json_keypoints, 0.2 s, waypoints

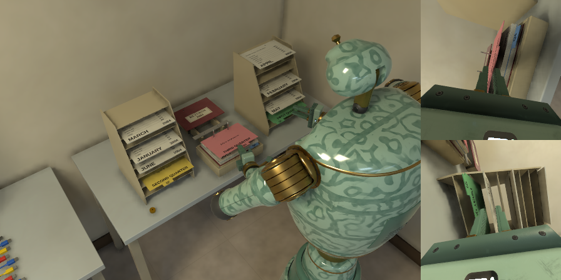R 544 -327 914, 93 36 -2, 2 0 100, 22. L 521 11 887, 93 -34 -11, -12 -1 -99, 13. Base. Camera -390 722 2041, 62 -38 -69, -57 -82 -6
{"right": {"points": [431.5, -369.9, 916.3, 543.2, -327.1, 893.4, 543.9, -327.0, 935.6]}, "left": {"points": [408.9, 52.3, 900.4, 518.8, 11.0, 870.7, 522.8, 11.2, 903.6]}, "base": [0.0, 0.0, 0.000]}

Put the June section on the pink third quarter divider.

{"right": {"points": [431.3, -369.5, 916.6, 543.1, -326.8, 893.5, 543.7, -326.6, 935.7]}, "left": {"points": [399.4, 93.2, 908.6, 509.9, 51.9, 879.7, 513.4, 52.2, 917.4]}, "base": [0.0, -0.1, 0.000]}
